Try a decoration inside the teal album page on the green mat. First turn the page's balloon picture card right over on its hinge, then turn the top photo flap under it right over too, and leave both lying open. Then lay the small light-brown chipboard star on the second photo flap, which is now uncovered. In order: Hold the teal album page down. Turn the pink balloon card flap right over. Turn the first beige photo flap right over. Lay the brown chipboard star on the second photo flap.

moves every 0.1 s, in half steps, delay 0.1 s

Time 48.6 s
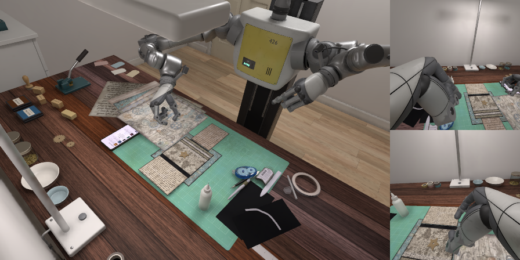C543 R486642413541575449425496434015t516529622i518573624m507547580r489544571e451622536 L572601397438576522550516585000t522452587i519450634m506453580r489457571e700550404

hold
hold
hold
hold
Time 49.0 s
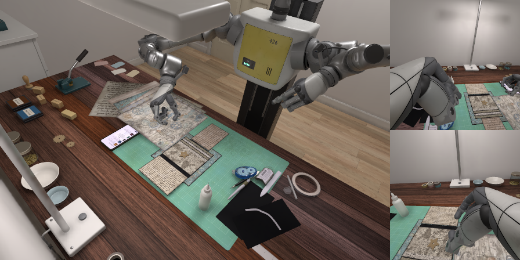C543 R486642413541575449425496434015t516529622i518573624m507547580r489544571e451622536 L572601397438576522550516585000t522452587i519450634m506453580r489457571e700550404

done
